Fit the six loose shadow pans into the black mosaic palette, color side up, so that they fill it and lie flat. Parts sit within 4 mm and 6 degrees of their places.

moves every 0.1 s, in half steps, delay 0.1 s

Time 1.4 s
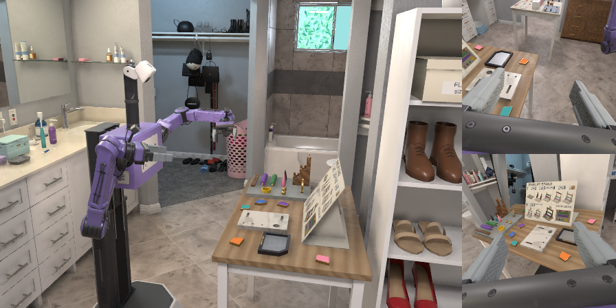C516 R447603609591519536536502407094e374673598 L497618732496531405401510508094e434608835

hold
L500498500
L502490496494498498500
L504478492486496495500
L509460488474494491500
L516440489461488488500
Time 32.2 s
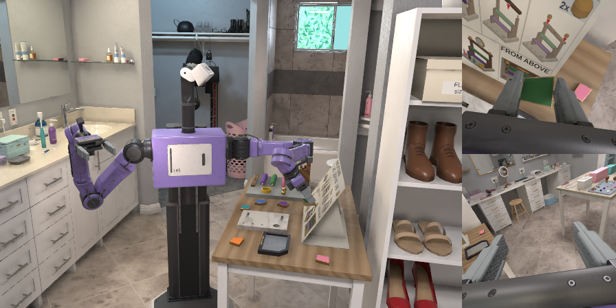C516 R383603606567519428426502432094e347673671 L586652620558581506509500400045e590618691

R496500501 L498500499 B500500462
B500500452
L497500497 B500500443
B500500435
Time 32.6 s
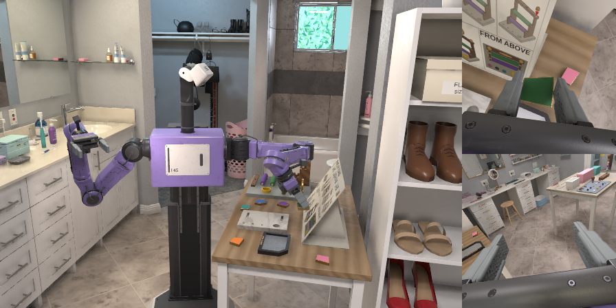C516 R371603615558519421419502442094e342673685 L575653605559581499498500400045e586618673

R499500503 L497498499 B500500429
L497498499 B500500424
B500500420
B500500418
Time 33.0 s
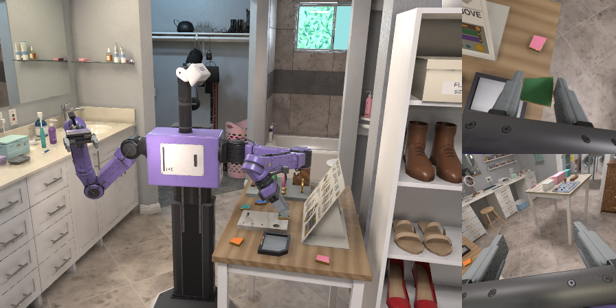C516 R353603635540518410409502460094e340673710 L550653582557581487477500403045e575618645

B500500417
B500500418
L500500500498502501500 B500500420
B500500424
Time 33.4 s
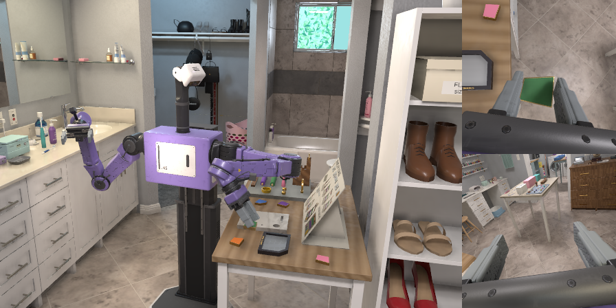C516 R339603661517518403402502483094e344673737 L517652562552581473454500411045e557618618

B500500430
B500500437
B499500445
L502500501 B499500453
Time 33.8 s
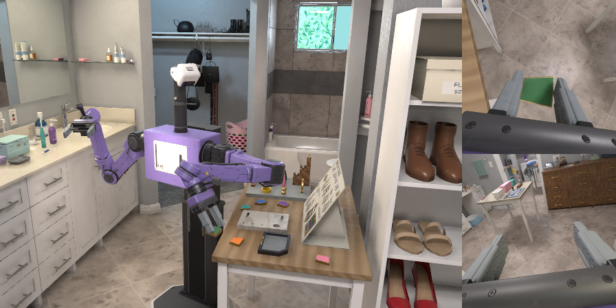C516 R331603685498518402400502502094e351673757 L487652553545581463437499422045e538619601

B500500463
R501500498 L503498502 B500500475
L503500499 B500500486
R500500496 L505500498500498500500 B502500497
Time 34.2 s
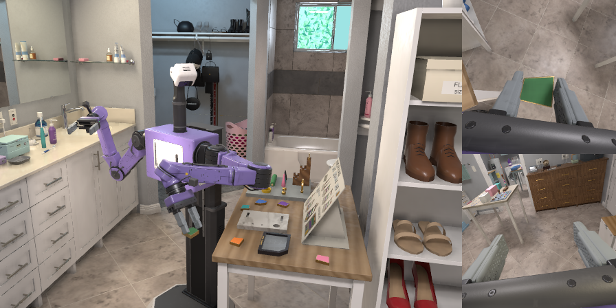C516 R330603697488518402401502512094e355673766 L472652551541581458430499429045e529619595

B507500505
B515500513
B524500520
R497502494 B533501527
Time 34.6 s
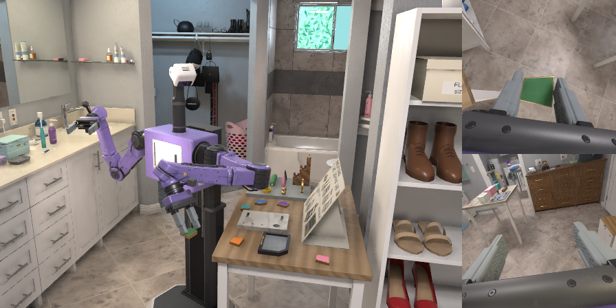C516 R328603692490518402401502511094e350673759 L473652548542581459431499427045e529619592

R498502492 B540501533
L501502498 B547502538
B554502542
B560502547
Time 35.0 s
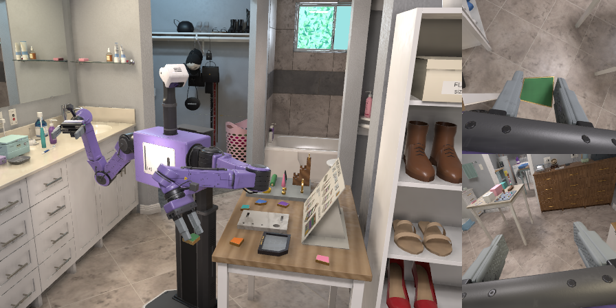C516 R319603665500518402400502501094e334673732 L478652537546581464439499421045e530619586

B564503549
B568503554
B571504555
R503498497 B573504556
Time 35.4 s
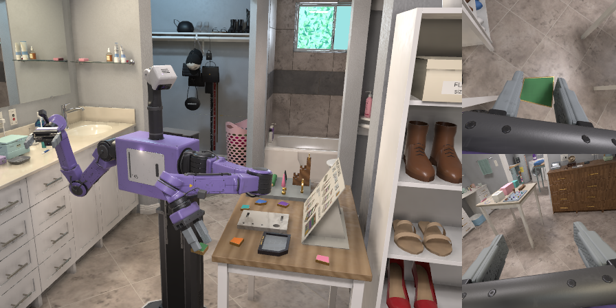C516 R311603624514518403401502486094e315673691 L486652520551581471451499413045e531619577

B574504557
B574504556
B572504555
L503500500 B569504554
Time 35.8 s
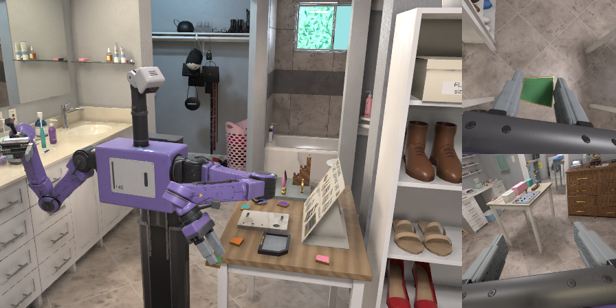C516 R309603575530519407405502469094e302673643 L499652503555581480467500406045e534619567

B566503550
B562503547
B557503543
B551502540
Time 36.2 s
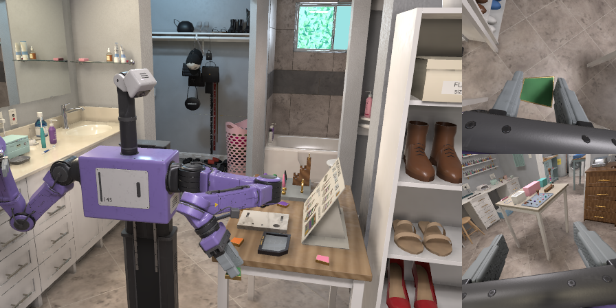C516 R314603533544519412410502456094e297673600 L513653490558581489481500402045e538619558

B544502532
L499498503 B536501527
R499498507 B528501521
B519501514
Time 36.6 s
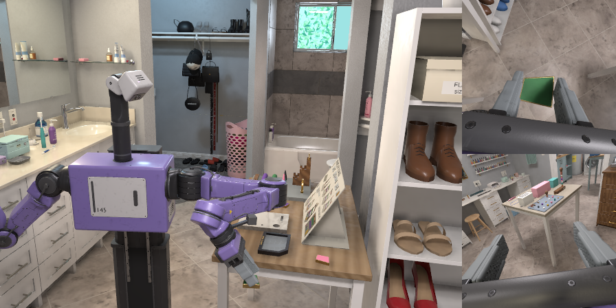C516 R321603507552519417415502448094e297673575 L523653483558581494490500400045e540619553

L499498503 B511501509
L499498503 B504501505
B500501510
R498500505 B499501520
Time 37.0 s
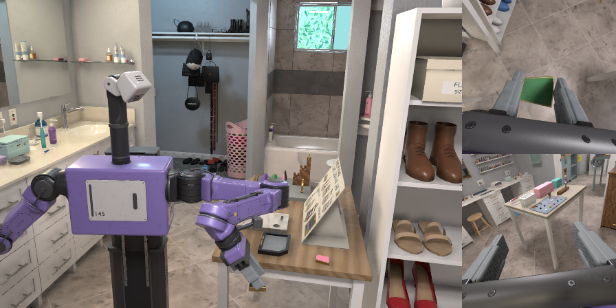C516 R322603501554519418416502446094e297673570 L525653481558581495493500400045e541619553

R501500502 B500501532
L503500501 B500501542
R503500497 B500501551
B500501559
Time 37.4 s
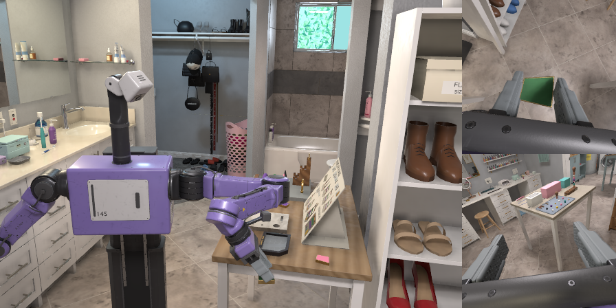C516 R331603494561519423422502438094e300673558 L535653493559581501502500400045e544619568

R502498501 L501498504 B500501566
R502500500 B500501572
L502500502 B499501577
B499501580
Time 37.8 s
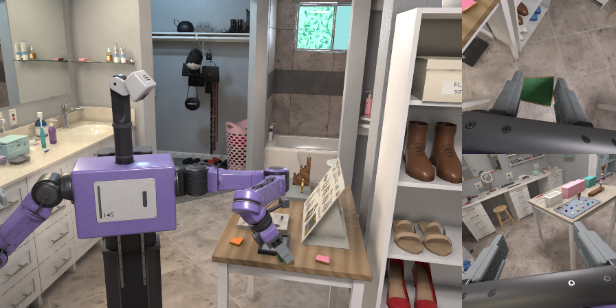C516 R352603480575518437435502424094e310673536 L552652520557581512522499402045e546619596

B499501582
B500501584
B500501583
B500501580
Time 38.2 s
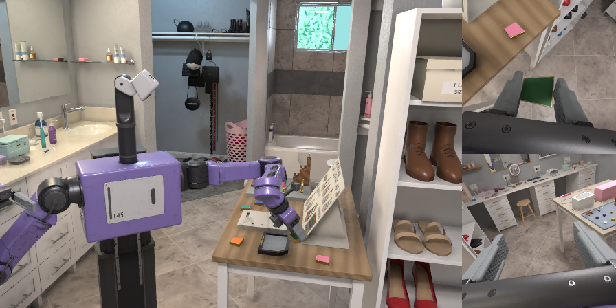C516 R380603469588518457455502411094e326673513 L565652556553581526544499410045e541619629

B499501576
B499501572
B499501566
B499501558
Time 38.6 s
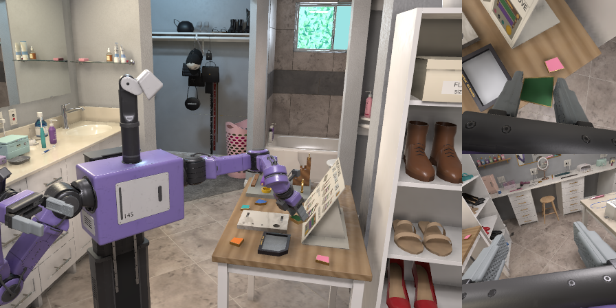C516 R407603466595519477476502403094e344673498 L569652590546581536563499422045e530619655

L499500497 B499501549
R498500499 B499501540
B499501530
L499500497 B499501519
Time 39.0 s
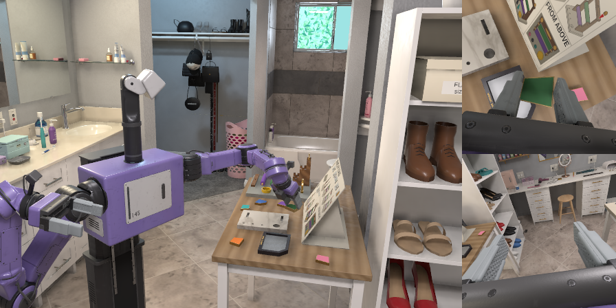C516 R424603467598519490489502401094e356673490 L567653612541581542573499431045e521619670

B500501509
R497500498 L500500496
hold
hold
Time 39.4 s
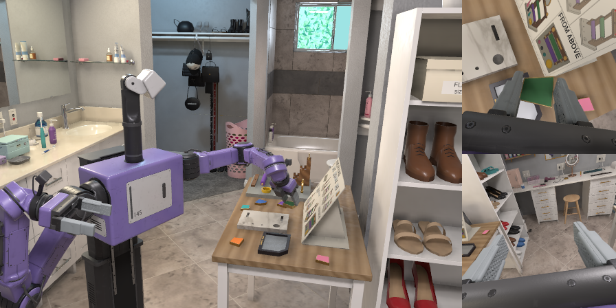C516 R427603467598519492492502400094e357673489 L567653615539581543575499433045e520619671

hold
hold
hold
R500500500
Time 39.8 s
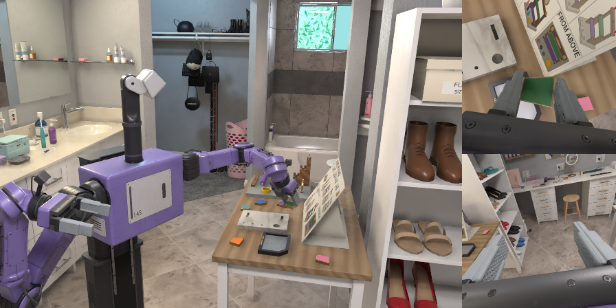C516 R427603467598519492492502400094e357673489 L567653615540581543574499433045e520619671

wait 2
L492530498500488500500 B500500500
L484564496500476500500
L475602491500466500500
L468622487500462500500
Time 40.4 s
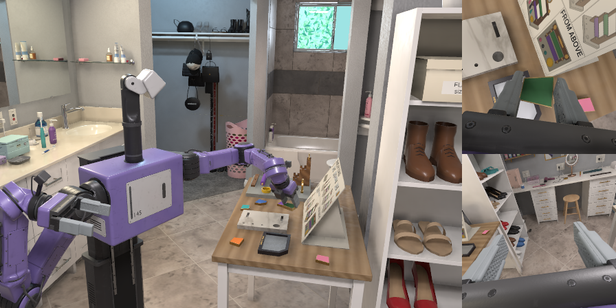C516 R427603467598518492492502400094e357673489 L565658615536581546579499439045e522620669

L464632486500460500500
L462632485500460500500
L467618488500460500500
L474598492499462502500
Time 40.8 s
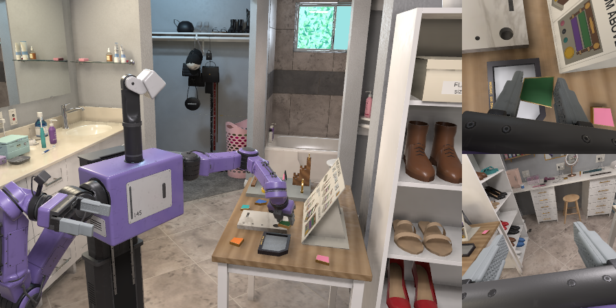C516 R427603467598519492492502400094e357673489 L560678613526581553590500457045e525626663

L484564496499472502500
L491534500
hold
L497504501500498500500
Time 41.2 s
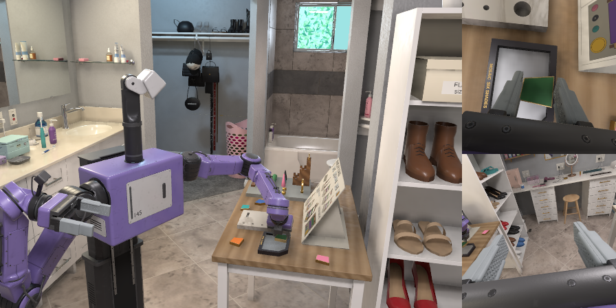C516 R427603467598519492492502400094e357673489 L558688612517581556596500470045e526630661

L500500500
hold
L500500500
L498504503
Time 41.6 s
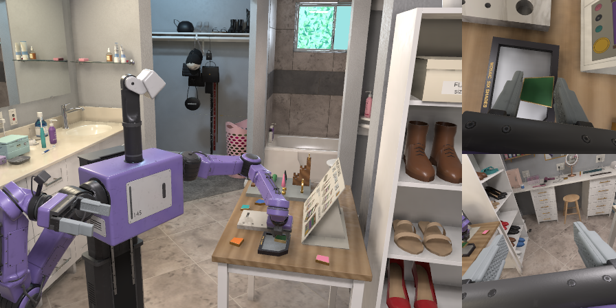C516 R427603467598518492492502400094e357673489 L558688612517581556596500471045e526630661

L494508506
L496510507
L498510503
L499508502500498500500
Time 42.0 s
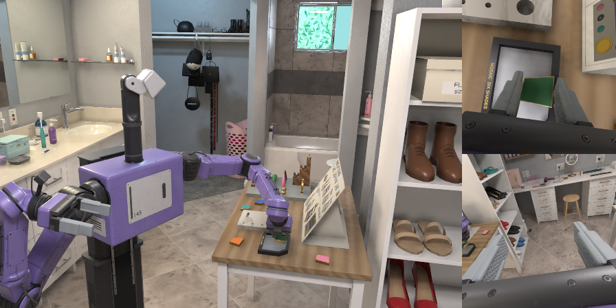C516 R427603467598518492492502400094e357673489 L557689613517581556596500471045e526630661

L500508500
L500510500
L500512500
L500516500
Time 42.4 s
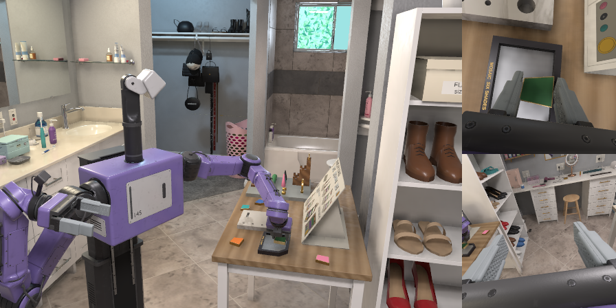C516 R427603467598518492492502400094e357673489 L557691613517581557596500472045e526631661

L503516499
L503514499e498514499
hold
hold
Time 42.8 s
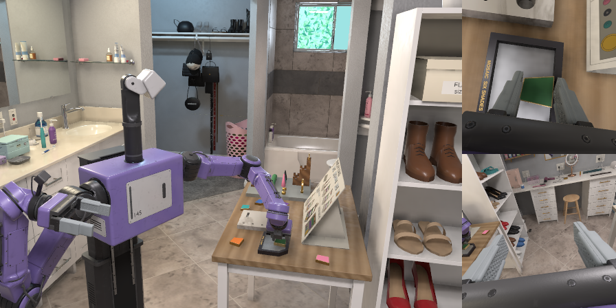C516 R427603467598519492492502400094e357673489 L558693613516581556596500472045e526632661

L500502500500500500510
L500502500500500500508
hold
hold
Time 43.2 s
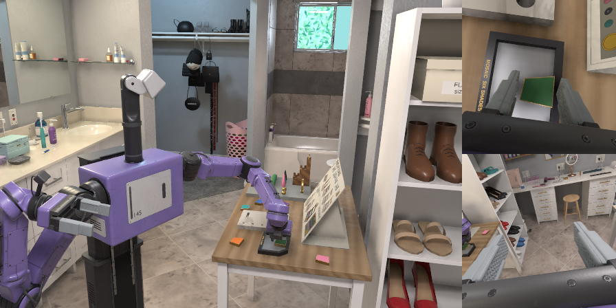C516 R427603467598518492492502400094e357673489 L558693613517581556596500472053e525633661

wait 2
L500488500
L503472499
L507446495
L517430487497502501520
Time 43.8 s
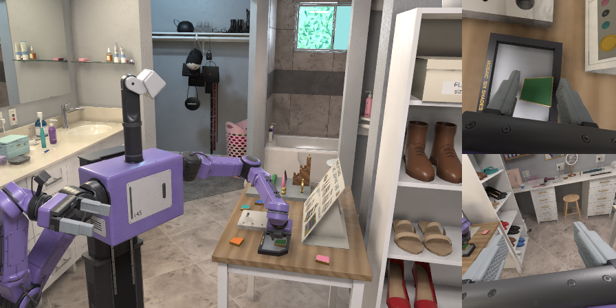C516 R427603467598519492492502400094e357673489 L558690612517581556596500472053e526631661

L540432465e519462471
L567444446497502501500
L590466427
L602482418497502501500
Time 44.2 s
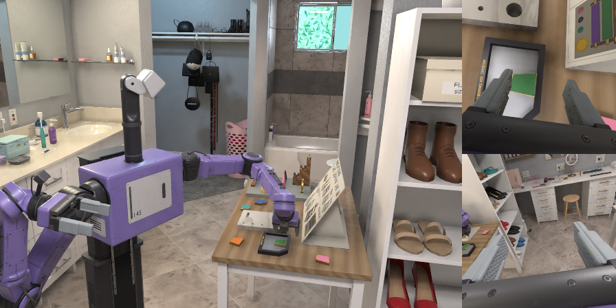C516 R427603467598518492492502400094e357673489 L566681606517582555596500471073e529627654

L605494413497502501500
L605500413496502500500
L604512414496502500500
L599524419496502500500
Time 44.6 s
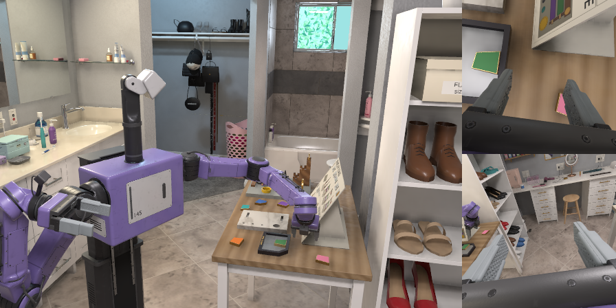C516 R427603467598518492492502400094e357673489 L583680592516583554596501471073e534627636

L584538430
L565542447496502500500
L539534467
hold
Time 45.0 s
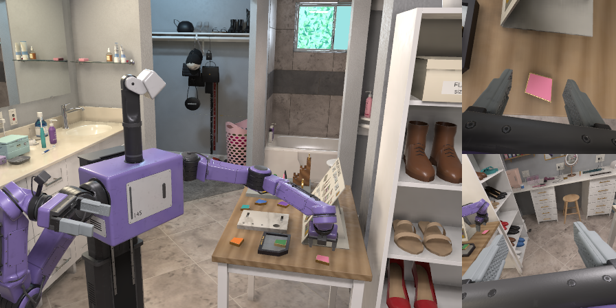C516 R427603467598519492492502400094e357673489 L594686583516584553595501470073e533631619

hold
hold
hold
hold
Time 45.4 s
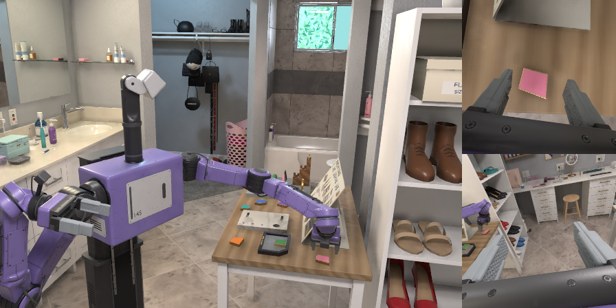C516 R427603467598518492492502400094e357673489 L595687582516584552595500470073e533632618

L499524511
L498546520
L499558522
L500554516
L500536509
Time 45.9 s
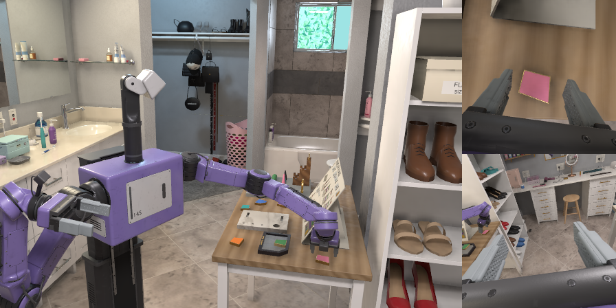C516 R427603467598518492492502400094e357673489 L595693585516584552595500470073e532636620

hold
hold
hold
L500502500
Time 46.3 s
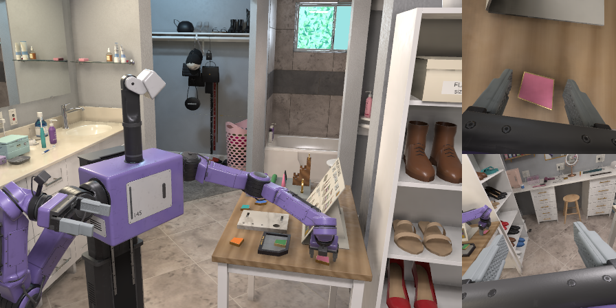C516 R427603467598518492492502400094e357673489 L595696585516584552595500470073e532637620

hold
L500500500500500500469
L500500500
hold
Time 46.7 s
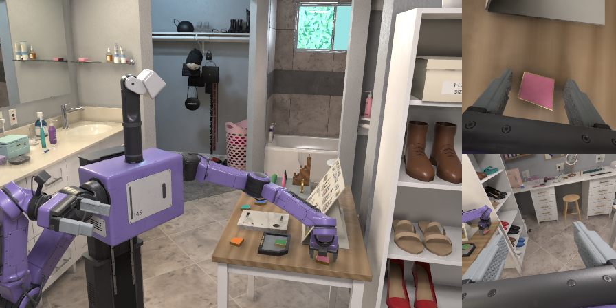C516 R427603467598518492492502400094e357673489 L595696585516584552595500470048e532637620

hold
hold
L500500500500500500492
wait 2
L500486500
L500472500500502500500
L502454501500516500500
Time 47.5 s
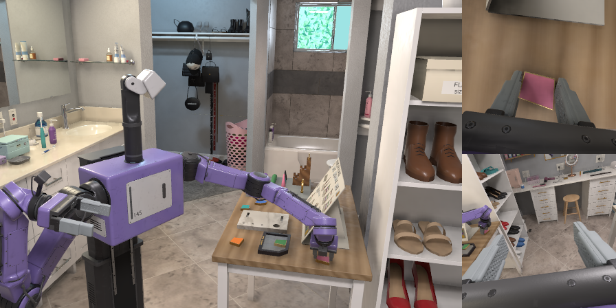C516 R427603467598519492492502400094e357673489 L595695585517584552595500469048e532636620

L501444503500530500500
L494434510500544500500
L483432522500550500500e504472594
L469440538500552500500e496478613
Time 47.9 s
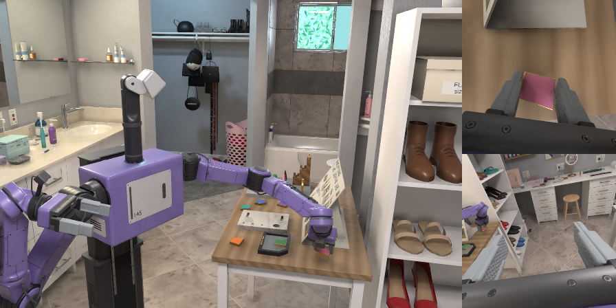C516 R427603467598518492492502400094e357673489 L594686586527584547588500452048e533632630

L457454551502552501500
L449470561502552501500
L442484566502552501500
L441494568502550501500
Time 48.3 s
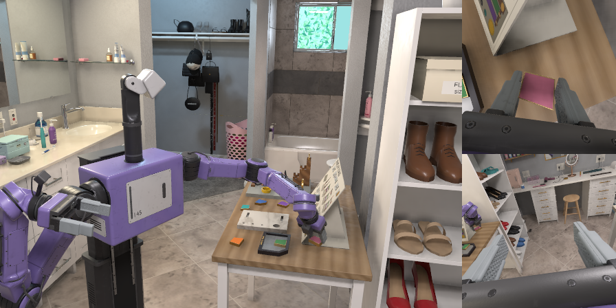C516 R427603467598518492492502400094e357673490 L587680595539584538570500429048e531629649

L441498568500552500500
L438500568501552503500
L439500567499552502500
L437500566500552500500
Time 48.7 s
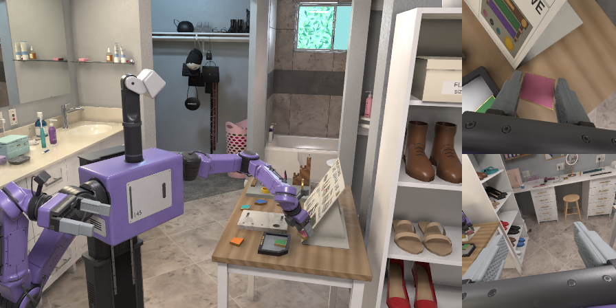C516 R427603467598518492492502400094e357673490 L578680605548584526548500412048e522626669

L437500566500552500500
L437506566502552501500
L439512562501552503500
L445526552499552502500
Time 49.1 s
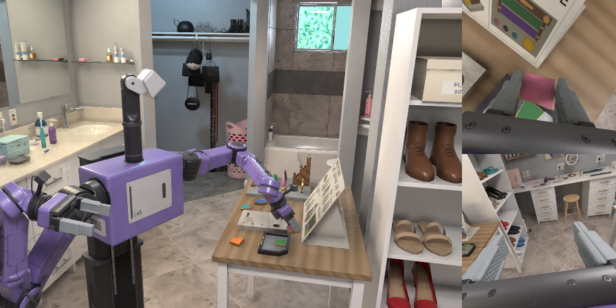C516 R427603467598518492492502400094e357673490 L569680615554584512521501402048e507620685

L454538540499552502500
L467546525499552502500
L481544512500550500500e452474523
L491532504500536500500e471482514
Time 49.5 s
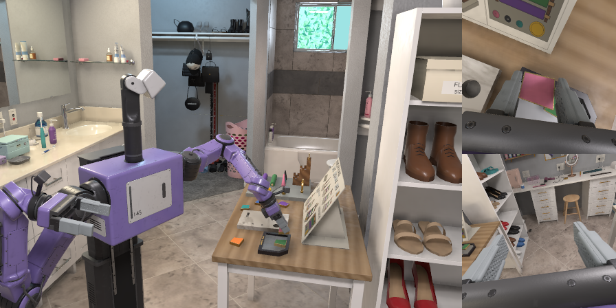C516 R427603467598518492492502400094e357673490 L563686621554584497494501400048e495615692

hold
hold
hold
L500500500
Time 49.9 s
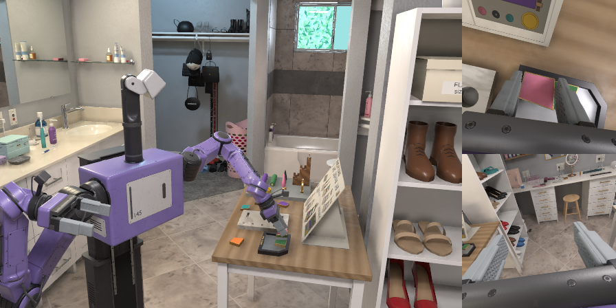C516 R427603467598518492492502400094e357673489 L562689621554584492485501401048e493614693

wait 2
L495504501
L491506504500502500500
L491508504
L495508501
L497508501
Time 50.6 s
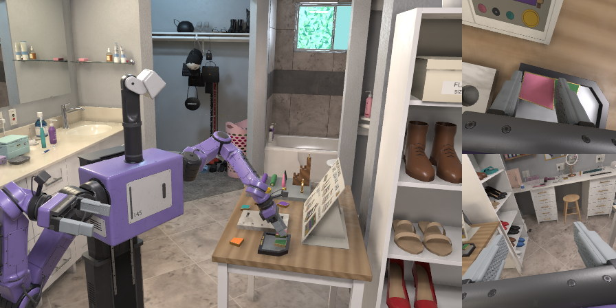C516 R427603467598518492492502400094e357673489 L561690621554584492484501401048e493613694

L498510499
L499508497
L499506495
L499504497
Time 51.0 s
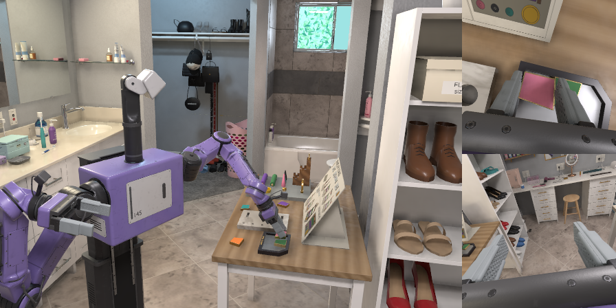C516 R427603467598518492492502400094e357673489 L561691621554584492484501401048e493614693

L501506498
L504506500
L509506500
L509504500
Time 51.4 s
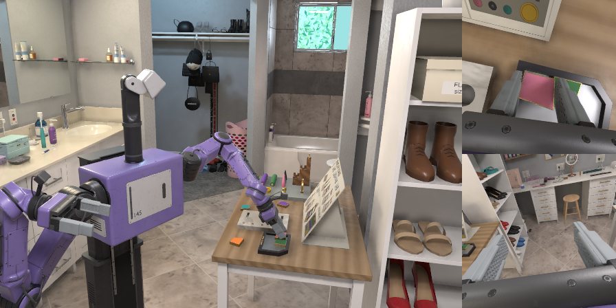C516 R427603467598518492492502400094e357673489 L561692621554584492484501401048e494614693

hold
L503502499
L500502500500500500510
L500500500500500500508
